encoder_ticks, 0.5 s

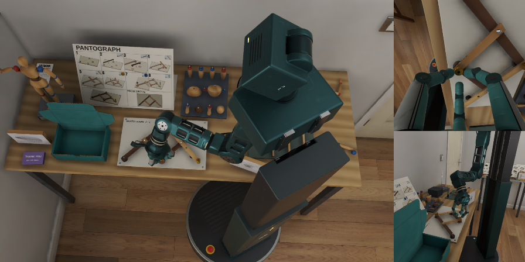R joints -38 1 97 37 -88 104, 293 240 871, 2 -4 -100, 43 -90 4, 24, tips 0 -21 152, 18 10 152, -18 10 152. Torso joints 812. Base. Camera -245 355 2328, 36 -19 -92, -48 -88 0
1617,2054,3149,2463,1046,3236,24,0,-21,152,18,10,152,-18,10,152,812,0,0,2048

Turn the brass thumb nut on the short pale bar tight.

1640,2063,3084,2500,1052,3142,25,0,-21,152,18,10,152,-18,10,152,812,0,0,2048
